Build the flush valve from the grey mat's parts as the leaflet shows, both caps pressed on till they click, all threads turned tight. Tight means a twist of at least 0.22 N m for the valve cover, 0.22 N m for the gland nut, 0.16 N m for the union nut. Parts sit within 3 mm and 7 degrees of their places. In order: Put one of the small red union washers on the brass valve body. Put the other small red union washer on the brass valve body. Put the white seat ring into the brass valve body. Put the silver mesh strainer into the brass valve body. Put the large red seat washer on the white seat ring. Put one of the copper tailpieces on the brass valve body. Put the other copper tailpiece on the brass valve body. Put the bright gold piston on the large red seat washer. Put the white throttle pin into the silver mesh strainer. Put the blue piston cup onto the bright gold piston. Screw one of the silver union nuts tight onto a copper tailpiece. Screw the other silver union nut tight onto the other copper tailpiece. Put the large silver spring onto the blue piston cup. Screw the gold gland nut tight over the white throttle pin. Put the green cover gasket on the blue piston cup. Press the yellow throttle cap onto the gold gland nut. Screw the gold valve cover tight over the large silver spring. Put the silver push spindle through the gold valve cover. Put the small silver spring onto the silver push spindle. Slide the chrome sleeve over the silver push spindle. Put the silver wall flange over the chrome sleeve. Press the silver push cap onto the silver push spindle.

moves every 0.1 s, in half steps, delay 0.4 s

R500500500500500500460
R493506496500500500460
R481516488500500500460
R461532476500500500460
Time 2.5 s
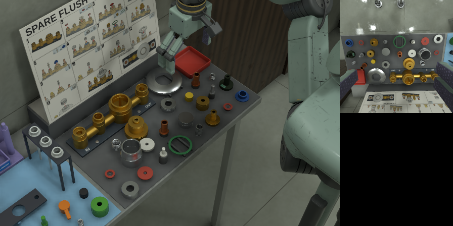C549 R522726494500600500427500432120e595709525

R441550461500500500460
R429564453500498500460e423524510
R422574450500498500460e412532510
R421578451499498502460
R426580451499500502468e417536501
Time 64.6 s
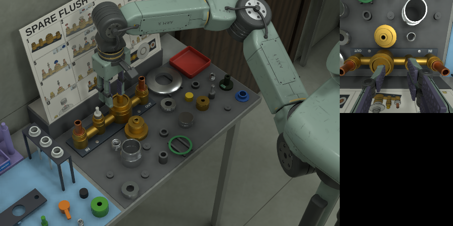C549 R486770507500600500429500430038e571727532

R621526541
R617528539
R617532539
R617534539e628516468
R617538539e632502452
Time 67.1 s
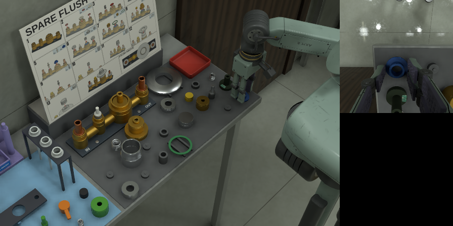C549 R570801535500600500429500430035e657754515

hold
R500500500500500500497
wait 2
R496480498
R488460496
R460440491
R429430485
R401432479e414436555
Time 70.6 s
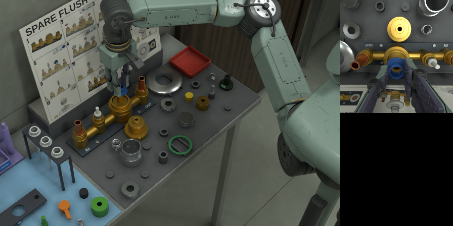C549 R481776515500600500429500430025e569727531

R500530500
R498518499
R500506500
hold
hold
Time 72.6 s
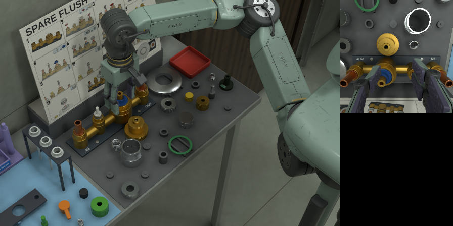C549 R483773495500600501429500430056e566726529

R515548391e439536487
R512558401e442538486
R511568411e447526480
R509566433
R505554462
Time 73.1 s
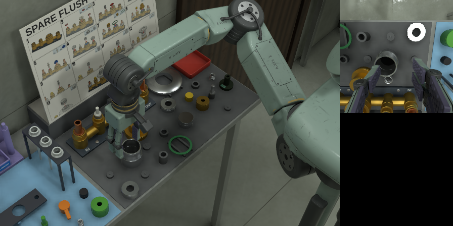C549 R488783463500600501429500430056e554729526

R501534485
R500516496
hold
hold
hold
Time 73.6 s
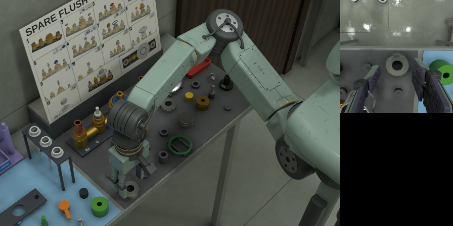C549 R489797451500600500429500430056e545734522

R499508502
R499516502
R501520503
R500518500500500500481
R500512500
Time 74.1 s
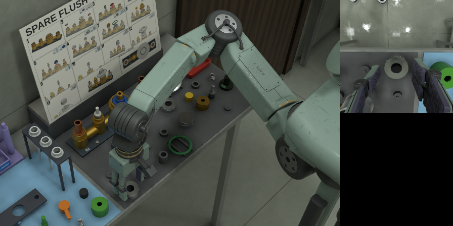C549 R489798451500600500429500430056e545735522

hold
hold
hold
R500500500
hold
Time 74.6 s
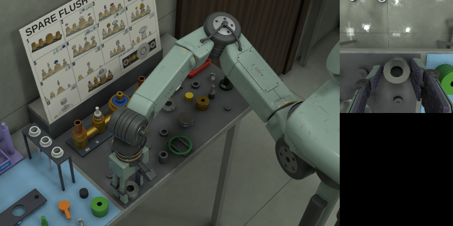C549 R489801452500600500429500430044e544737523

R500500500500500500490
hold
hold
R498482504500498500500
R490460511500490500500
R470436532500472500500
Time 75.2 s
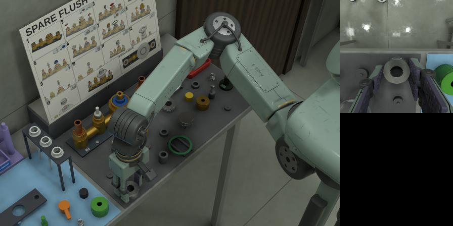C549 R489801452500600500429500430043e544737523

R449422553500454500500
R435420570500444500500
R426424579500440500500
R422434584502438501500
R420442583502440501500
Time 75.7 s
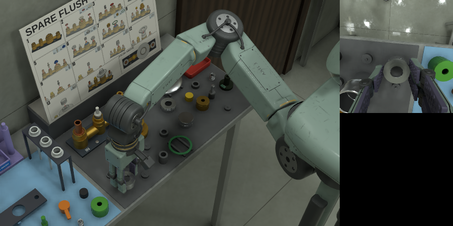C549 R484790457500600500442500418043e546734523

R421452586502442501500
R422462584502444501500
R436484569501454503500
R458502544503470504500
R478506522504484502500
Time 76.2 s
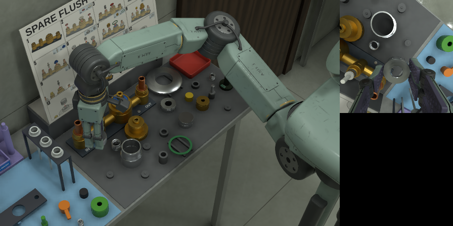C549 R464773478501600499491499400043e541734520

hold
hold
hold
R500512500
R498524499
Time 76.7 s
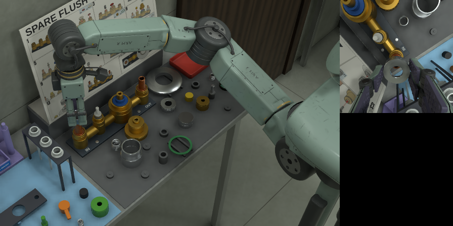C549 R454772489500600500515500401043e537735516

R497526501
R499520502
R502524501
R500532500
R500540500
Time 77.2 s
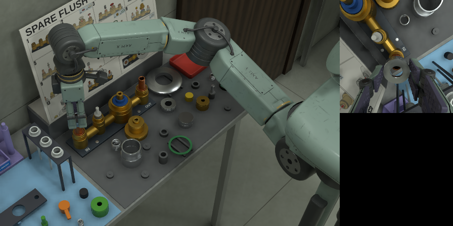C549 R454776489500600500515500401043e537737517

R500542500
R500538500
R500530500
R500516500
hold
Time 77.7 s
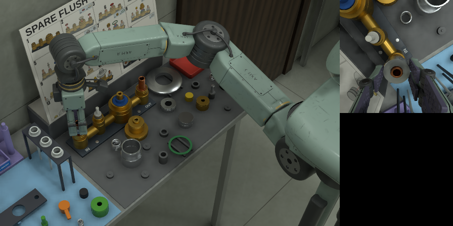C549 R454784489500600500515500401043e537741519

hold
R500502500500550500500
R500502500499600502500
R500502500499626502500
R500502500500626500500
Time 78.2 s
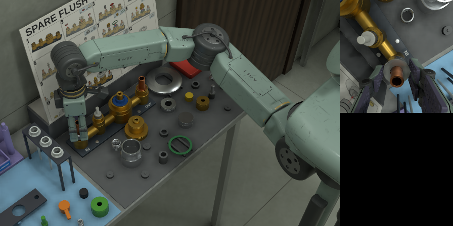C549 R454788489500600500515500401043e537743520

R498502499498628499500
R498500499500628500500
R498500499500628500500
R498500499499628502500
R498500499499628502500
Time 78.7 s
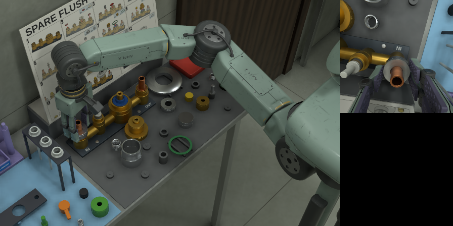C549 R454788489500600500426500433043e538740519

R496500498500628500500
R496500498502626501500
R496500498502628501500
R496500500501626503500
R496500500501610503510
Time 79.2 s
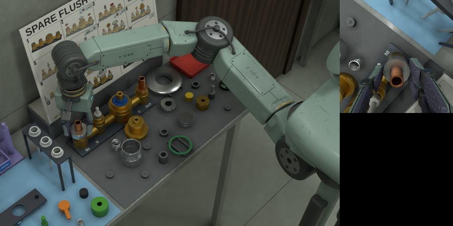C549 R455788489501600500412501548043e539736519

R496500500501530503506
R496500500501436503500
R500500500500384500500
R500500500500372500500
R500500500500374500500
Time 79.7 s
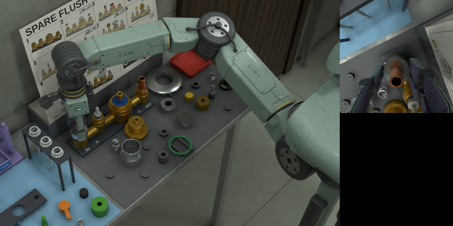C549 R454788489500600500469500595047e540732517

R500500500500374500500
R500500500500374500500
R500500500500372500500
R500500500500372500500
R500500500500374500500
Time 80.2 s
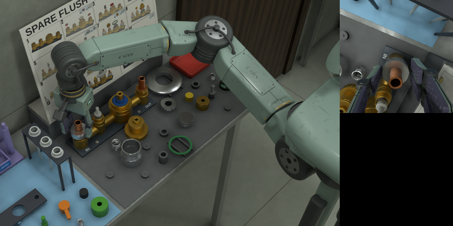C549 R454788489500600500402500519049e539737519

R500500500500372500500
R500500500500374500500
R500502500502374501500
R500500500502388501487
R500500500500472500500
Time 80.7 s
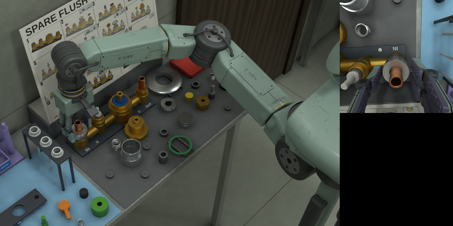C549 R454788489500600500449500414049e538741520

R500500500500564500500
R500500500500616500500
R500500500500626500500
R500500500500628500500
R500500500500626500490
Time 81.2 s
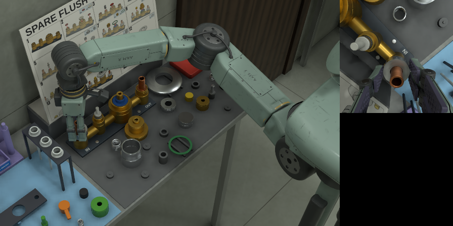C549 R454788489500600500473500404043e538743520

R498500499500628500500
R498500499500628500500
R498500499500624500500
R498500499500626500500
R498500499499628502500
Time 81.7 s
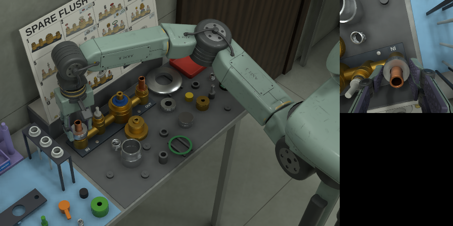C549 R455788489500600500401500484043e539739519

R496500498499628502500
R496500498499626502500
R496500498500610500510
R496500500500528500507
R497500501502438501500
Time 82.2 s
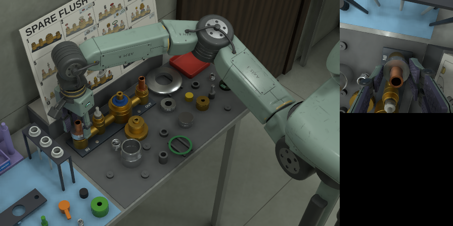C549 R455788489500600500433500574043e540734518

R500500500499384502500
R500500500500376500500
R500500500500374500500
R500500500500374500500
R502500501500372500500
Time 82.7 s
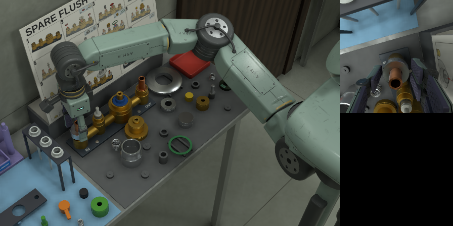C549 R454788489500600500426500567050e539734518

R500500500500376500500
R500500500500372500500
R500500500500370500500
R500500500500372500500
R500500500500372500500
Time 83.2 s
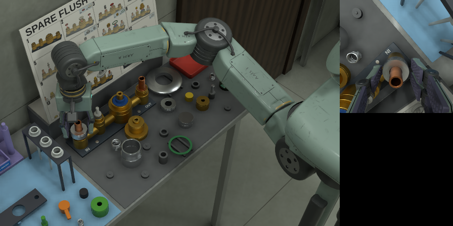C549 R454788489500600500403500475050e539739519

R500502500502372501500
R500500500502390501486
R500500500500472500500
R500500500500562500500
R500500500500616500500
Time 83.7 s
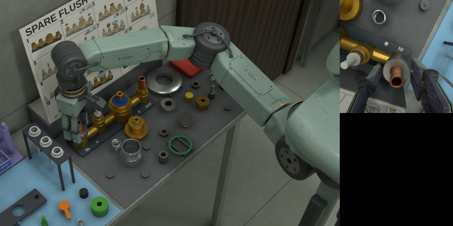C549 R454788489500600500481500402050e538743520

R498500499500626500500
R498500499500628500500
R498500499500630500490
R498500499500626500500
R498500499500626500500
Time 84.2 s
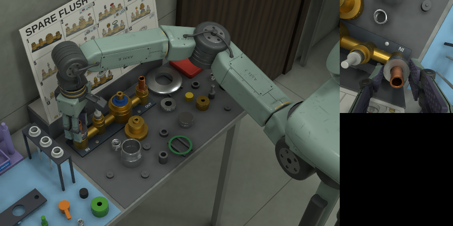C549 R454788489500600500443500418044e538741520

R498500499500626500500
R496500498500628500500
R496500498500628500500
R496500498500628500500
R496500500501628503500
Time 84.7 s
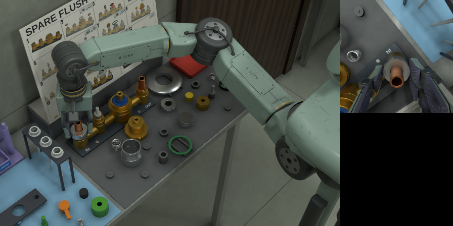C549 R455788489500600500401500516043e539737519

R496500500501618503500
R497500501499576502500
hold
R497500501500506500500
hold
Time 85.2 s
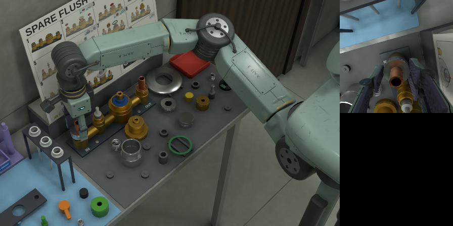C549 R455788489500600500470500595043e540732518

hold
R497500501499448502510
R497500501499398502507
R497500501499374502500
R500500500500374500500
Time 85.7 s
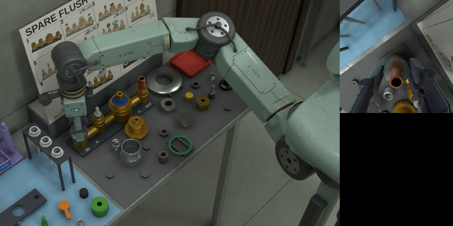C549 R455788489501600500484500599043e540732518

R500498500502374501500
R500500500500370500500
R500500500500372500500
R500500500500374500500
R500500500500372500500
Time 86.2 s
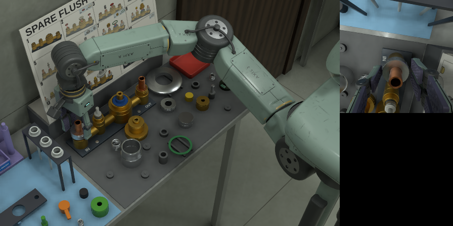C549 R454788489500600500404500529050e539736519

R500502500500374500500
R500500500500372500500
R500500500500372500500
R500500500502372501500
R498500499502388501486
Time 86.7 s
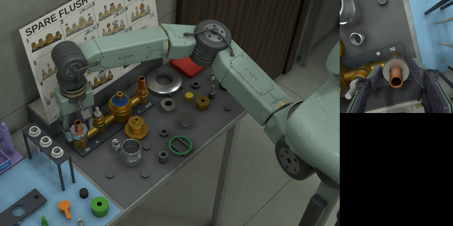C549 R454788489500600500431499427050e538741520

R500500500500474500500
R500500500500564500500
R500500500500614500500
R500500500500624500500
R500500500500628500500
